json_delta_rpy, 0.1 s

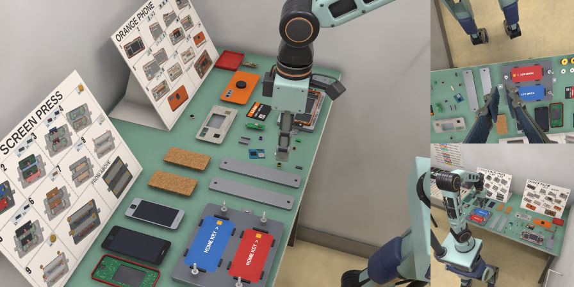R 378 1 237, 0 -1 -100, 0 100 -1, 17. Base. Camera 364 829 933, 14 -75 -64, -98 -20 2

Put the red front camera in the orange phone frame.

{"base": {"forward": -0.4, "left": -17.0, "turn_left": -0.5}}
